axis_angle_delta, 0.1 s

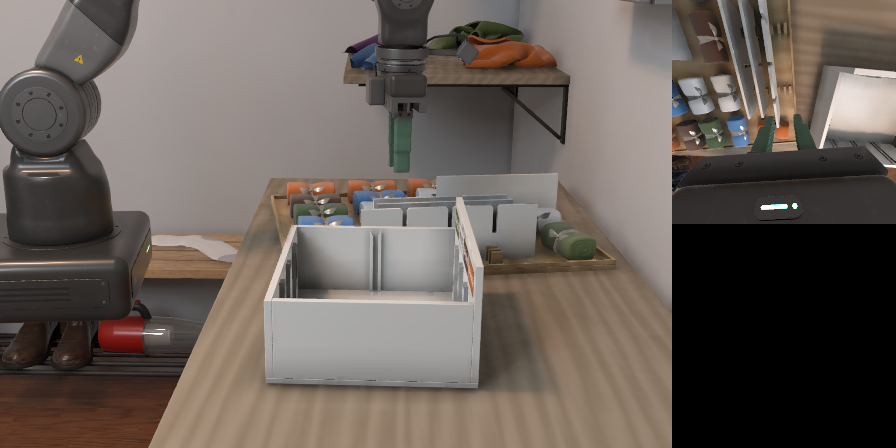R 534 -77 160, -1 0 -100, 5 -100 0, 27. Base. Camera 363 -1267 419, 7 96 -28, 100 -7 0

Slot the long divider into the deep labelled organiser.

position: 3.1 1.4 -2.7; rotation: -0.27 -0.60 0.76 0.7; gripper: 1.3
